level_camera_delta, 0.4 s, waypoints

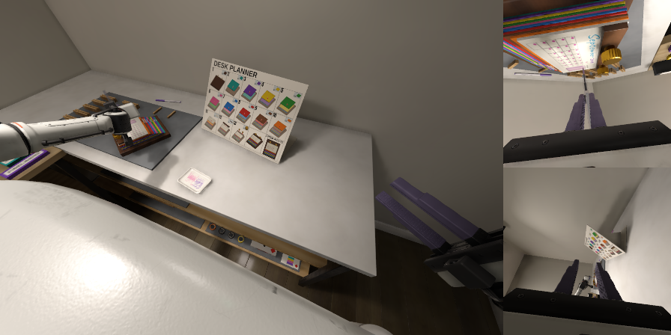R 278 300 176, -52 0 85, 0 100 0, 40. L -553 403 626, -58 31 75, -79 0 -61, 11. Base. Head 24 52. Camera 1345, 0 78 62, 100 0 0

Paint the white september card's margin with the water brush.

R500500501 L515502512500500500489 B500500500
